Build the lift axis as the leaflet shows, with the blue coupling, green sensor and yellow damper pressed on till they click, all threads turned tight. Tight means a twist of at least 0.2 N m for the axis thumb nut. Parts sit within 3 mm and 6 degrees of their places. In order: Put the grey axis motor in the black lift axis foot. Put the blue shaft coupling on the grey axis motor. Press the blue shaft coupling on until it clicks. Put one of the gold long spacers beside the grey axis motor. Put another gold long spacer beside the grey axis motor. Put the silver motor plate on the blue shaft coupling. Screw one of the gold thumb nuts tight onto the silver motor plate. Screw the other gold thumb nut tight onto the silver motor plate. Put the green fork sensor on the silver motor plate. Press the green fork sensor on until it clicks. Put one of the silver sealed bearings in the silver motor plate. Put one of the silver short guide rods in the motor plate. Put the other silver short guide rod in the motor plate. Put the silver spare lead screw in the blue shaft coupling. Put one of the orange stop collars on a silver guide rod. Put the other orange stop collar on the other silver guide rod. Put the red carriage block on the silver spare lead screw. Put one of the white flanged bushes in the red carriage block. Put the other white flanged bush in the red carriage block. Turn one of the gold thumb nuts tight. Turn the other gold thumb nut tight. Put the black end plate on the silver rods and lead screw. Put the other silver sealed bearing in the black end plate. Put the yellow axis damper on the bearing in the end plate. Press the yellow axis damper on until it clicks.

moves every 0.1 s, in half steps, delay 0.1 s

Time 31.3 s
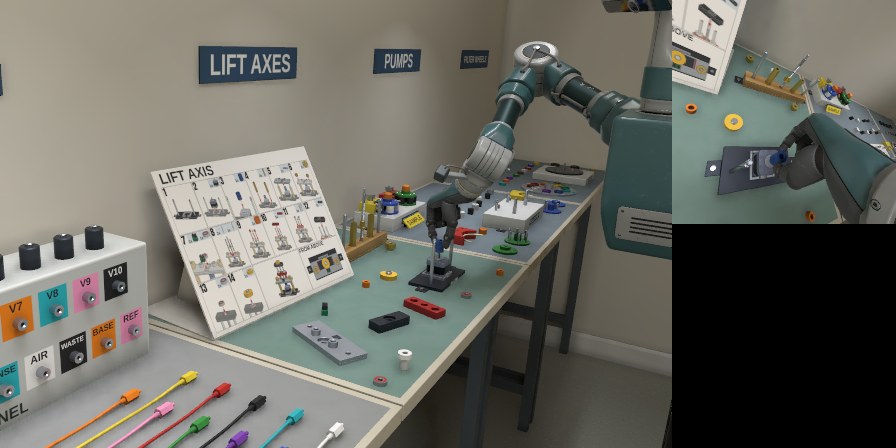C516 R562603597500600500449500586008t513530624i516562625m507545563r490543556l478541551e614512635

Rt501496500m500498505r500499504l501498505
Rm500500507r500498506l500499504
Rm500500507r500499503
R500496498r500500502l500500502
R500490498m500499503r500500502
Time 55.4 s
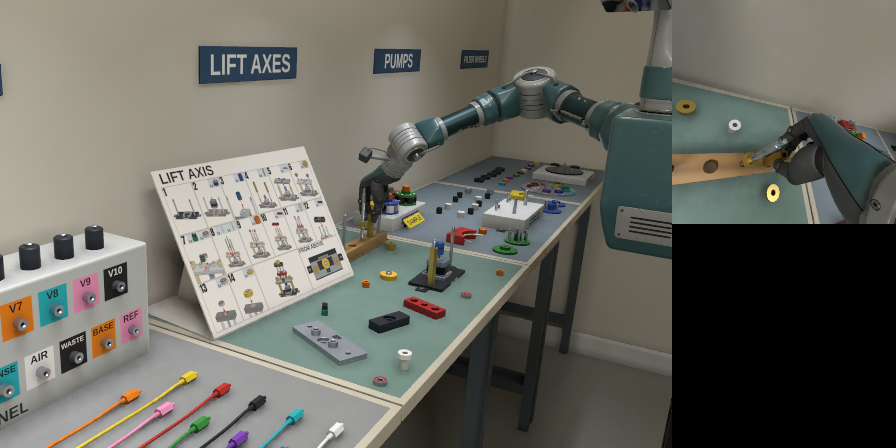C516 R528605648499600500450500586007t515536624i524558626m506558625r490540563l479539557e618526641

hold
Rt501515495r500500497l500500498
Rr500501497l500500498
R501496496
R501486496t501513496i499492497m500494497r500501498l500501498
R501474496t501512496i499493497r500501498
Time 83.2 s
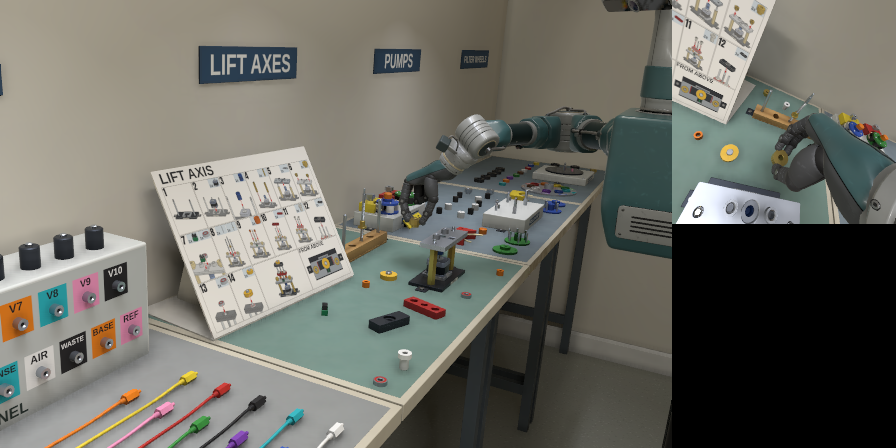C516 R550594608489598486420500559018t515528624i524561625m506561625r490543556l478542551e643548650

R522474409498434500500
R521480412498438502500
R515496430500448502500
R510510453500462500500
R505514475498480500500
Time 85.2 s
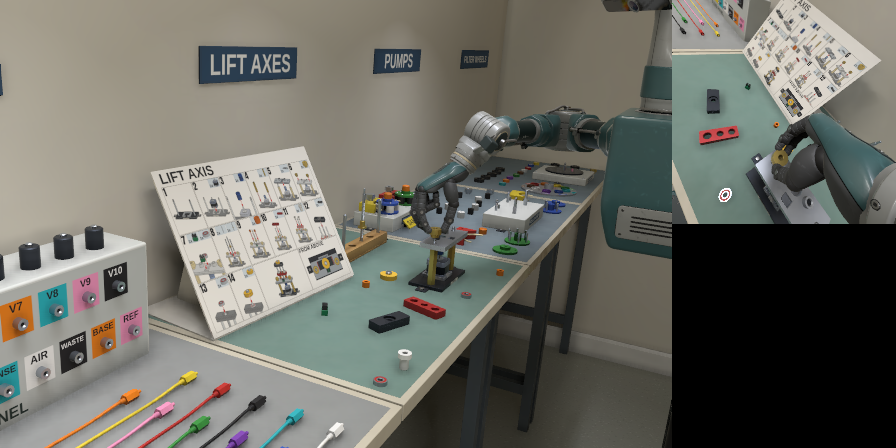C516 R557593584503598482400503500018t515528624i524561625m506561625r490543556l478542551e641547650

R500510498
R501510496e502500500
R501510496t502513497i498491497m500496499e502500500
R500498500e504502501
hold
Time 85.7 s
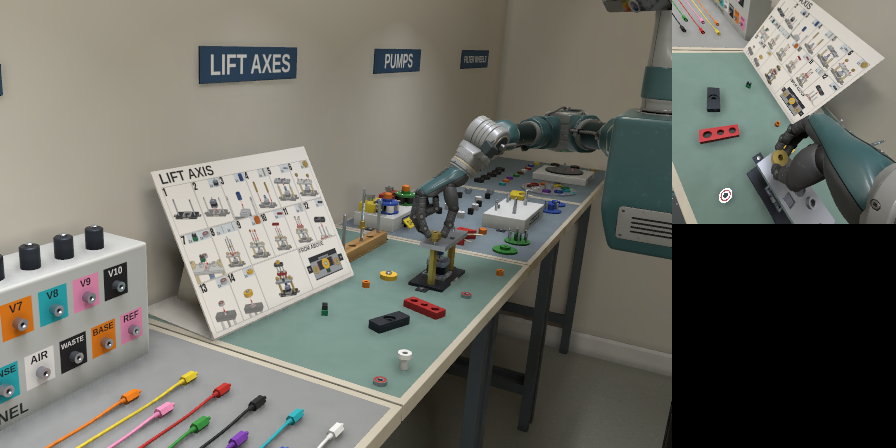C516 R557594584502598482400502500018t515527624i523560625m506560624r490543556l478542551e641548650

hold
hold
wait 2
R502500498500534500500
R505500497502572498500
R503500497502600498500
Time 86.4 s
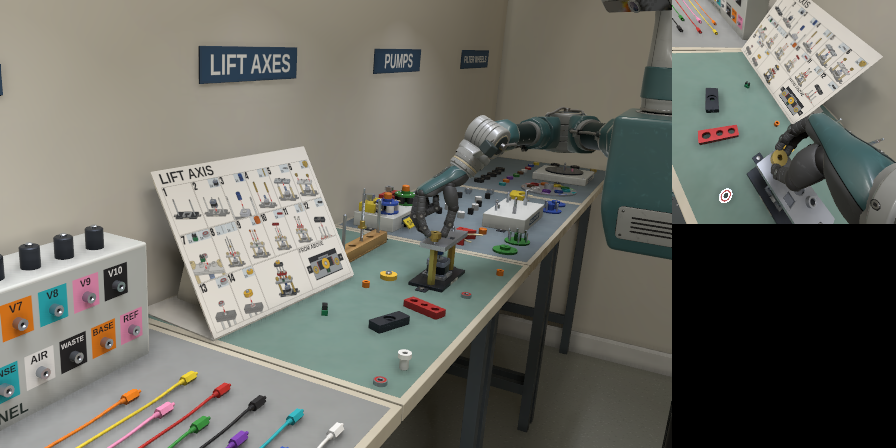C516 R557594584501598482400502507018t516527624i523561625m506560625r490543556l478542551e640549650

R502500498502604500500
R500498498502570500500
R500500498502528500500
R500500500500506500500
hold
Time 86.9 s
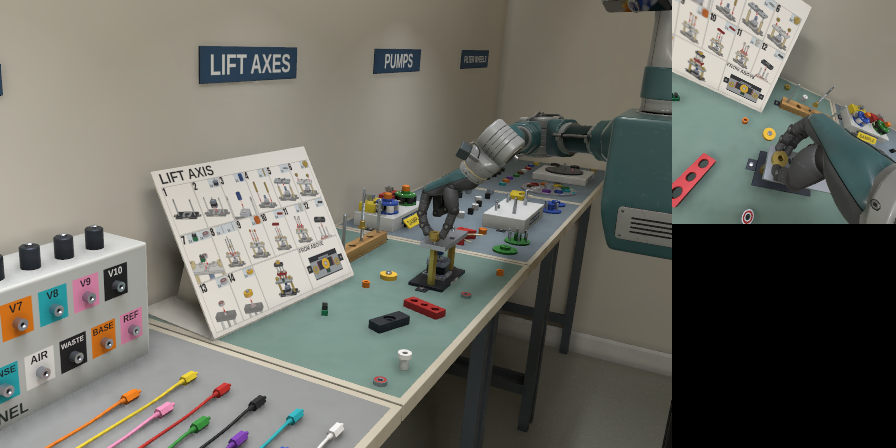C516 R557594584489598486425502566018t514527624i523560625m506560625r490543556l478542551e624551645

hold
R498500498500498498500t500511497i499494498m500499499
R498500498500496498500t500504500i500498500m500499500
R500498498t500499500i500501500m500501500
R500498498500490500500i500502500
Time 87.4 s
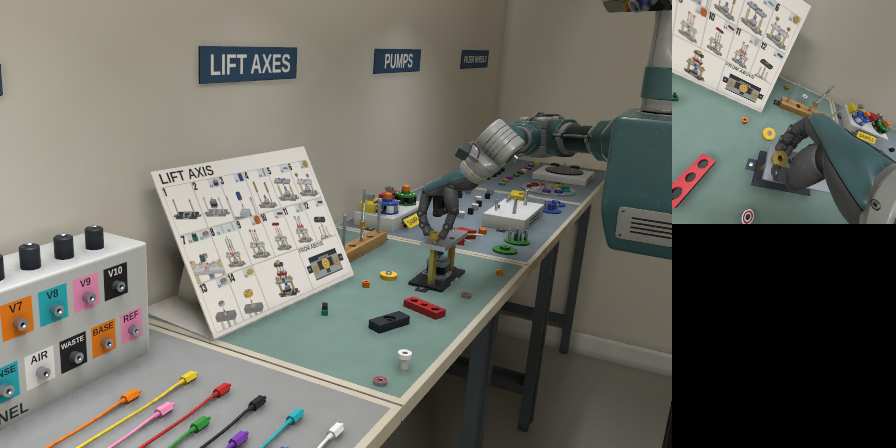C516 R557594584490598485425502566019t515526624i523560625m506560624r490543556l478542551e624551645

R503498497505458497500t500499500i500502500m500503500
R507500497511424494500t500506499i500499500m500501500r500497510l501497509
R506500499515402497500t501511498i500496499m500497499r500497509l501498507
R503500497516396499500t501516496i499493498m500494498r500499504l500499503
R502500492516396503500t501514496i499490497m500494498r500500497l500500498
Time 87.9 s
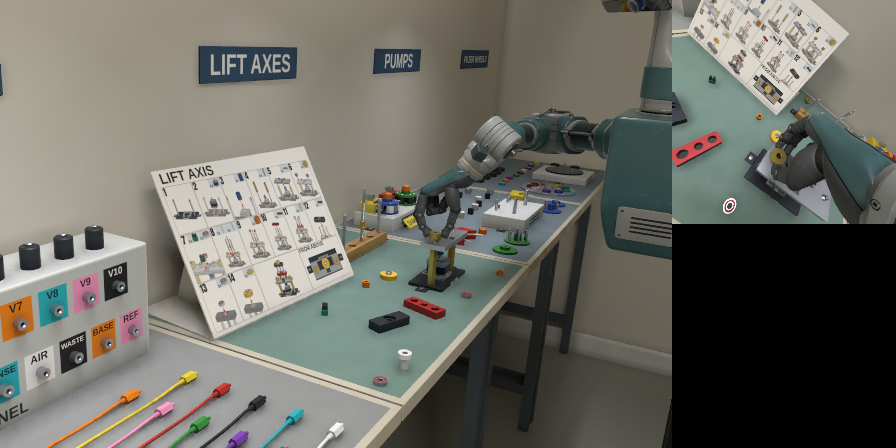C516 R557594584499599490404502527019t515528624i524564626m506562624r490540563l479539557e634548648

R502500492513402505500i498488497r500500497l501500498
R503500495509438504500t501511497r500500497l501501498e523488507
R505502495503482503500m500495498r500500497l501501498
R505502495500532500500l500500498
R505502495500570498500i498488496r500501497l500500498
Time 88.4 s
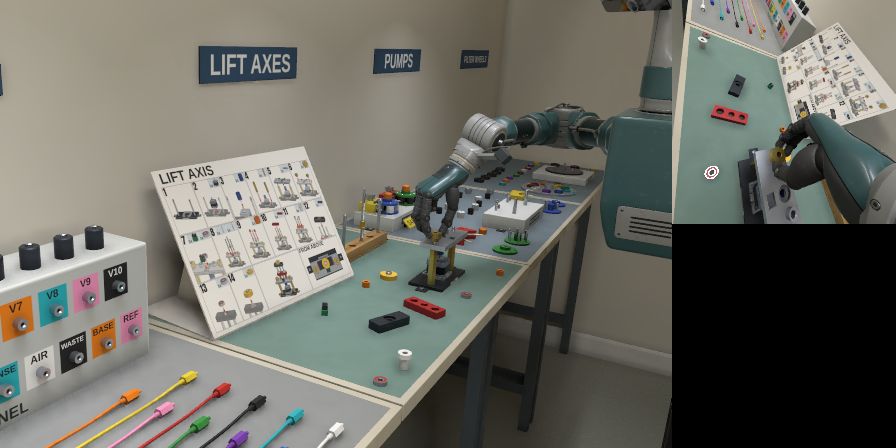C516 R557594584499600500406499466017t515531624i524565626m506560624r490540560l479540554e640546650

R505502495500594498500
R503502497500604498500
R503502497502608498500t503511497r499501499l500501499
R501502496502602498500e395502457
R501502496502568498500e429492468
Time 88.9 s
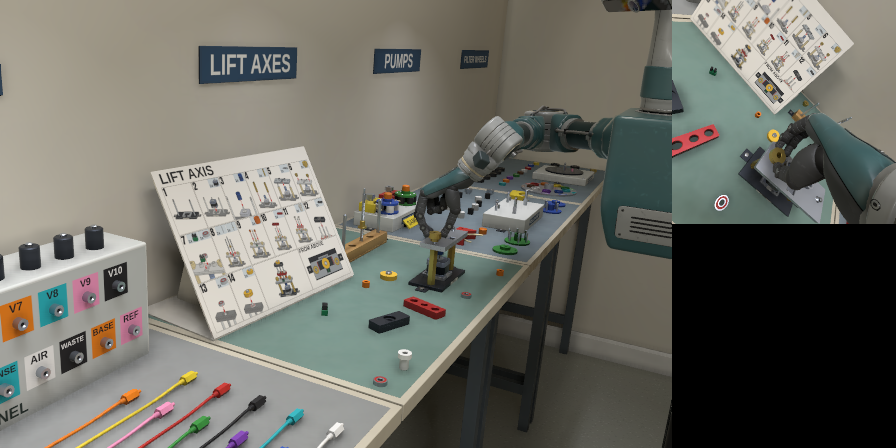C516 R557594584500600500409500541016t514530624i524564626m506560624r490541557l479540552e624548645

R501500496502530500500t504513497r500502499l500501499
Rt505514497i499491498
hold
Rt504509498i499493498m500498499
Rt501503499i499497499m500499500
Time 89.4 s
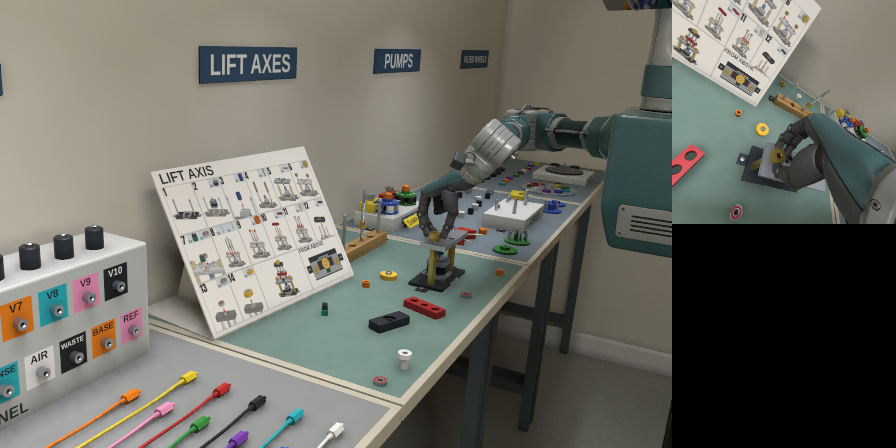C516 R558594584500600500425500566016t514529624i525563626m506559624r490543556l478542551e615547641

R500502498500498498500t499499500i499500500m500501500r500499500
R500500498t500499500i499501500m500501500
R501498496500494500500t500498500i500502500m500502500
R501500494500464500500t500498500i500502500m500503500
R502502492500426500500t502503500i500497499m500502501r500498510l501497509
R501500494500404500500t502508499i499495499m500498500r500498509l501497508
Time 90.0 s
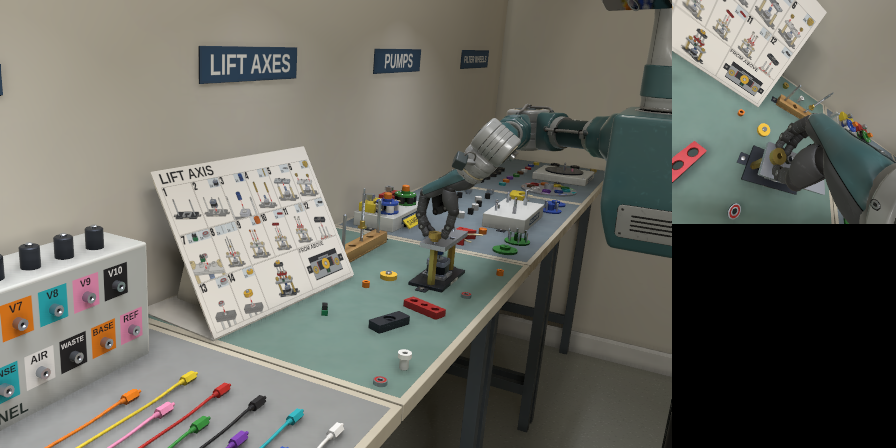C516 R557594584501600500419500558022t513527624i524565626m506562624r490543556l478542551e617546642

R501498496498398502500t502512498i499492498m500495499r500499504l501499504
R501500496498396502500t501512497i499492498m500494498r500500497l501501498
R501500496498400502500t501513496i499490497m500494497r500500497e566472518
R501500494498434502500m500493497r500500497l500500498
R501498494498480502500i498490497r500500497l500500498
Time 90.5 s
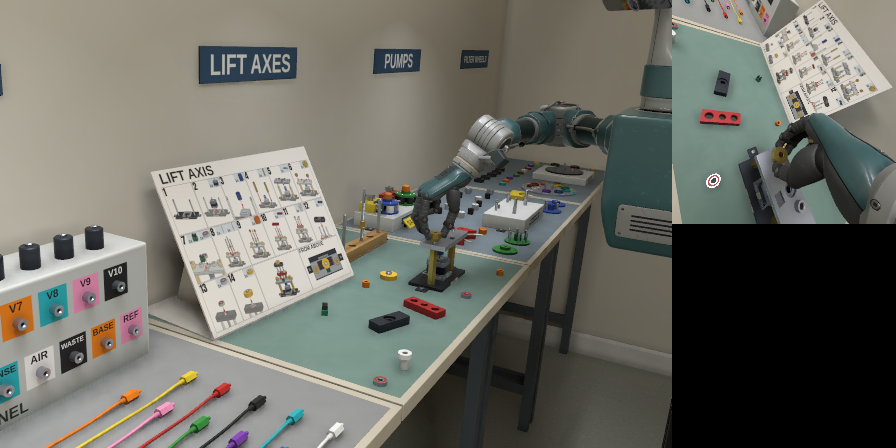C516 R557595584501600501403501475018t515531624i524565626m506562625r490541561l479540555e638543649

R503500495500530500500m500494498l500500498
R503500495500568498500e468500495
R503500495500592498500r500501498l500501498
R503500495500604500500
R501500494502608500500
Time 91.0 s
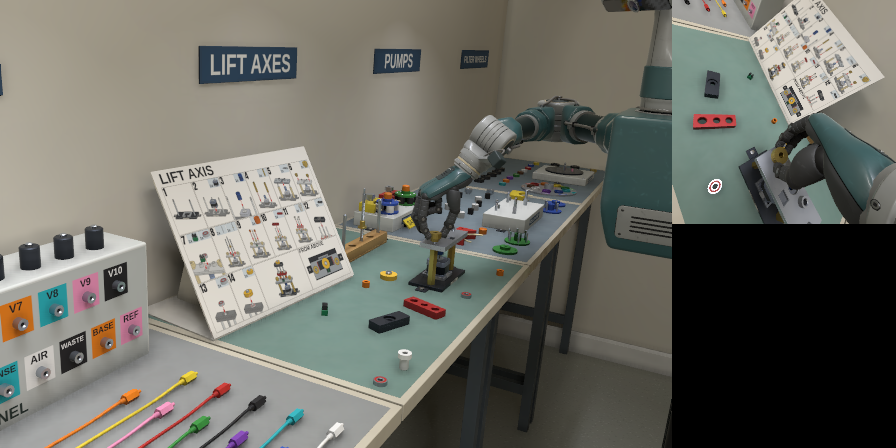C516 R557595584501600500400501503018t513530624i524564625m506562625r490541558l479540553e633542648

R501500496502604500500t504513497r499501499l500501499
R501500496502574500500
hold
R500500498502510498500
hold
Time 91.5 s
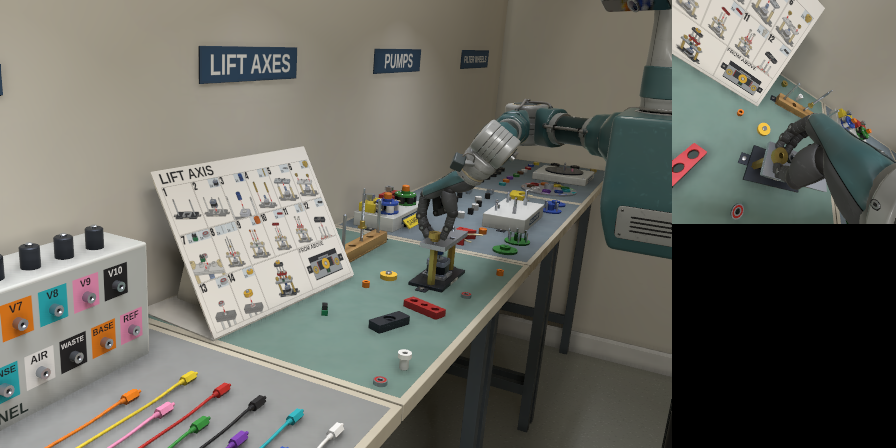C516 R557595583500600500425500566018t513530624i524563625m506562625r490542556l478542551e614544641

R501500496
Rt503512496i499493498m500495498r500501499
Rt501505499i500497499m500498499r500501500
R501500496500498500500t500499500i500501500m500501500r500499500
R501498496500496500500t500499500m500501500r500499500
R501496496500494500500t500498500i499502500m500502500
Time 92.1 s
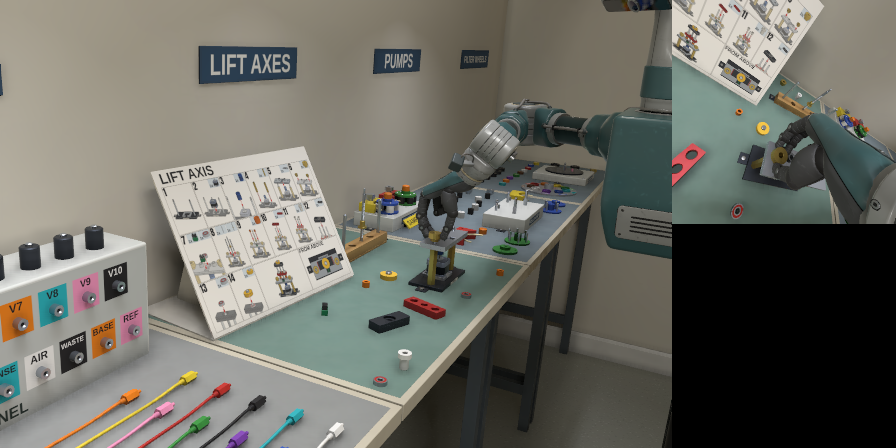C516 R557595583501600501425500567019t514529624i525564625m506563625r490542556l478542551e613543640

R501498496500466502500t500498500i500502500m500502500
R499498496498430502500t501502500i499499500m500501500r500499507l501498507
R503498497498406502500t501506500i500499500r500499510l501497509
R500496498498398502500m500500501
R500498498498398502500t501502500e588488527
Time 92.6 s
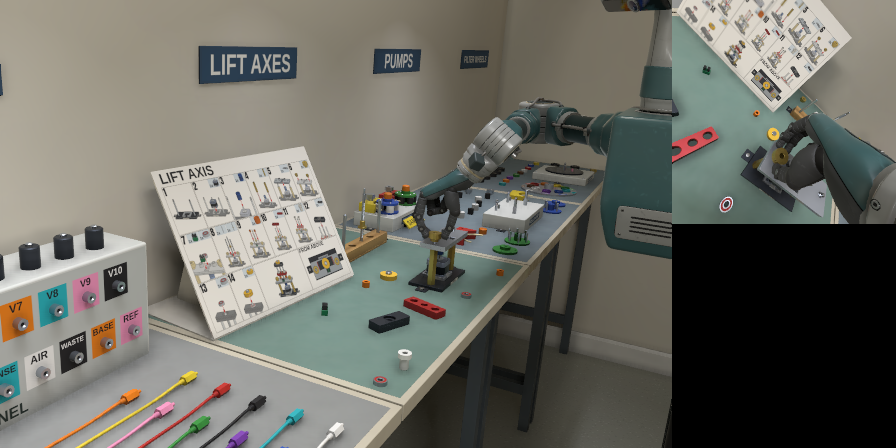C516 R557594583501600500405501530021t514529624i524566626m506565625r490540562l479539557e626543646

R499500496498402502500t500503499i499496499m500497499l500501500
R498500498497430503500t500509497i499493498m500494497r500500497l500500498
R498500498497470503500t500514496i499491498m500492497l501500497e518456502
R501500496500518500500i499494498l501500497
R501498496502560498500t500514496i499494499r500500497l501501497
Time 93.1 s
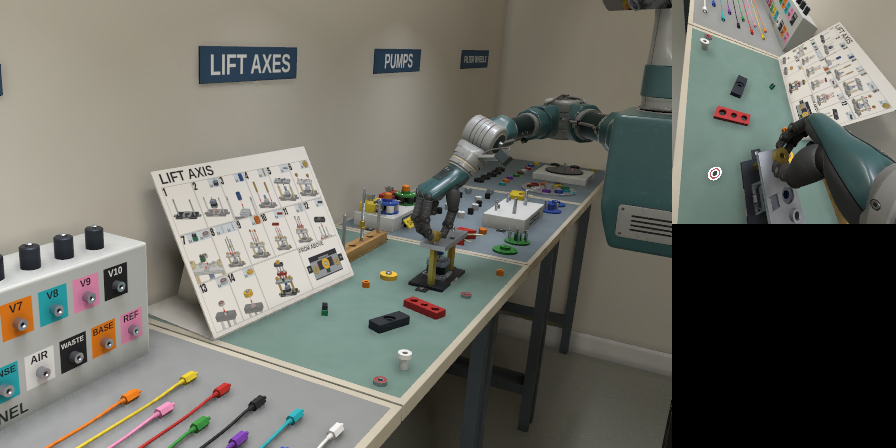C516 R557595583500600499407500464018t515530624i524564625m506564625r490540564l479539558e639538650

R501500496500586498500t500510497i499496499m500496498
R500500498500600500500t502511497m500494498r500500497l500500498
R500500498502604500500t503512496i499495498m500493497r500501497l500500498e405498465
R498500498502606500500t503513496i499493498l500500498
R498498498502584500500r500501497l500501498
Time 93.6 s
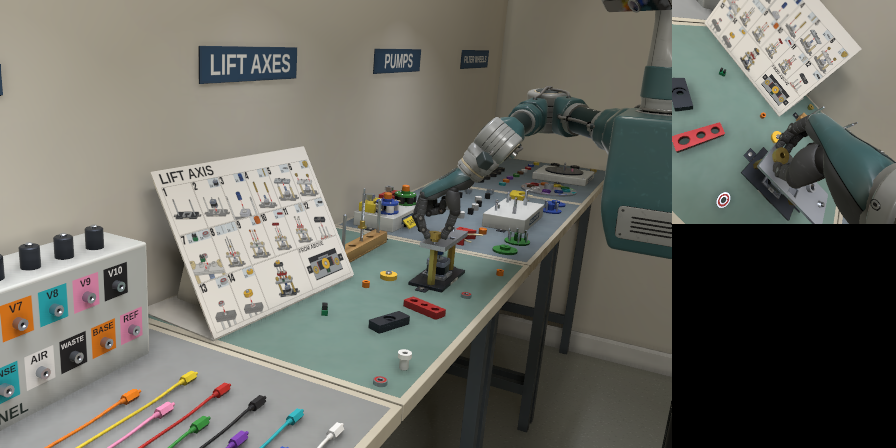C516 R557595583500600499406501534018t514531624i524564625m506565625r490541560l479540554e624536645

R500498498502544500500t502514496i499494499l500501498
Ri499495499r500501498
hold
Rr500501499l500501499
Rt501507498i499497499m500497499
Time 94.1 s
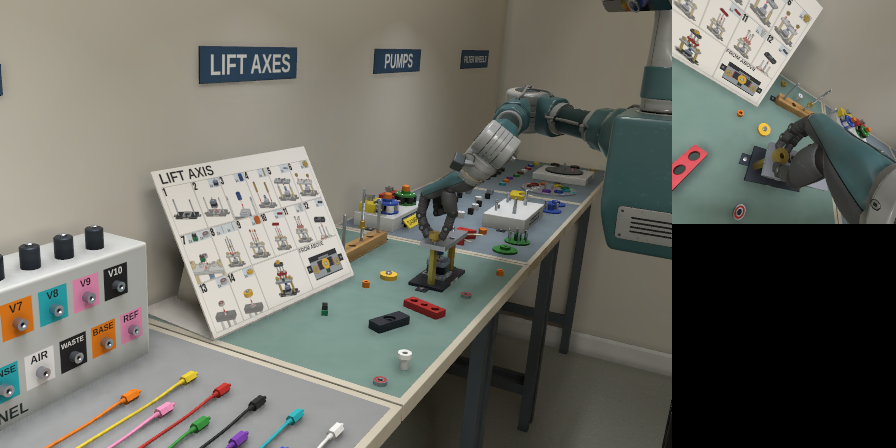C516 R557595583499600500425500567018t514531624i524563625m507564625r490542557l478541552e613536640

Rt499500500i500499500m500499500r500499500l500500501
R500498498500498500500t500499500i500501500m500501500l500499501
Rt500499500i500502500m500502500
R500496498500476500500t500499500i500503500m500503500
R500498498500440498500t500498500i500503500m500503500
R502498498500410498500t501501500i500495500m500495500r500499509l501498508
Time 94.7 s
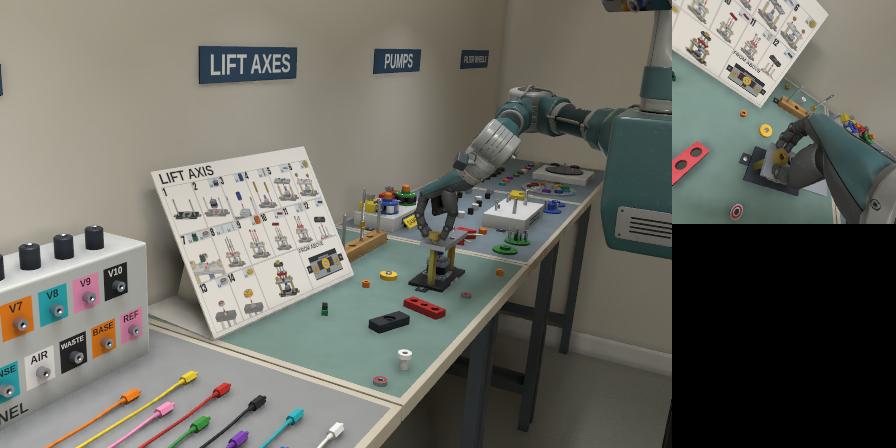C516 R557594583500600500418500557024t514527625i524566626m507567625r490541557l478541552e615535641

R502498498500398500500m500495500
R500498498500398502500t501501500l501499506e592498530
R501500496498402502500t500503499i499497499m500499499e572478517
R501502494498418502500t500508498i499495498m500498499r500500499l500501499e542462505
R501500496498456502500t500513496i498492497m499495498r500500497l501500497e522462501
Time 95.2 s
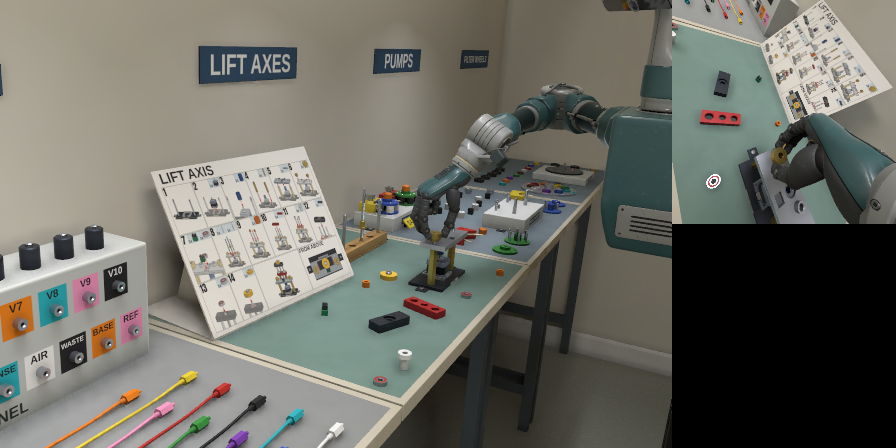C516 R557594584501600501403501476020t515528624i524564626m507563625r490540565l479539560e636533649

R501500496500500500500t501515496i499491497m499494498l501500497
R503500497500542500500r500500497l501501497
R503500497500572500500r500500497l501500497
R501500496500592500500t503513497i498492498l500500498e440496483
R499500496502602498500r500500497l500500498
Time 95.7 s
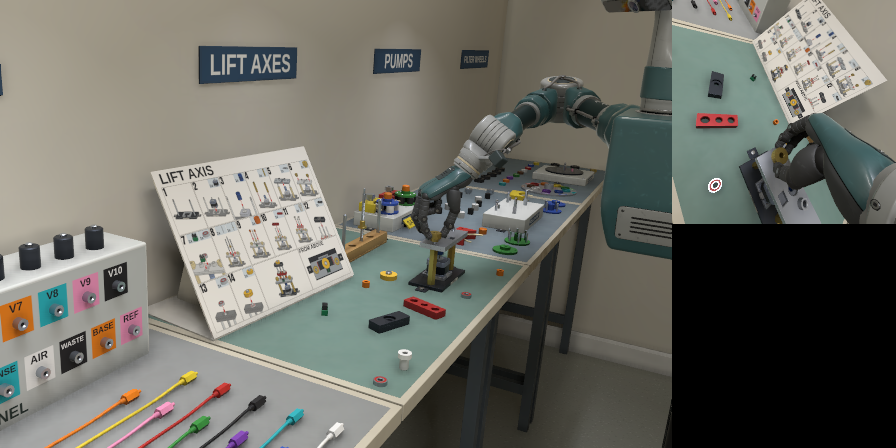C516 R557595583500600500400500499017t513531624i525563625m506563625r490540561l479539555e635529648

R499500496502606498500
R501500496502598500500r500501497l500501498
R500500498502564500500
hold
Rt505514496r499501499l500501499
